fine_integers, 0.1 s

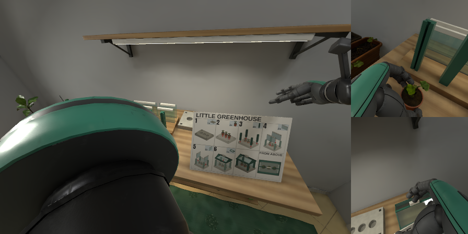R 588 227 369, -12 73 -67, 99 15 -1, 66, tips 15 6 124, 24 87 126, 6 87 125, -10 40 66, -22 39 60. L 50 757 52, 73 -3 -69, -3 -100 1, 47, tips 15 -16 124, 24 -78 126, 6 -78 125, -10 -40 66, -21 -39 60. Base. Head 60 35. Camera 64 76 587, 39 70 -60, 86 -51 -4
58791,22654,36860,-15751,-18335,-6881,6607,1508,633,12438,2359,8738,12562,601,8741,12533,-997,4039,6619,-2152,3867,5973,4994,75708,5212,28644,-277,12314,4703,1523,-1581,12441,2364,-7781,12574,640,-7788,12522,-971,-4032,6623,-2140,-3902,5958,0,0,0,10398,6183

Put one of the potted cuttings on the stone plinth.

58782,22649,36888,-15750,-18335,-6882,6600,1522,602,12437,2285,8781,12563,601,8736,12535,-1005,4074,6635,-2125,3859,5966,4985,75704,5212,28643,-276,12314,4219,1523,-1969,12397,2366,-7523,12525,641,-7534,12482,-974,-4034,6583,-2121,-3904,5965,0,9,-1,10387,6183
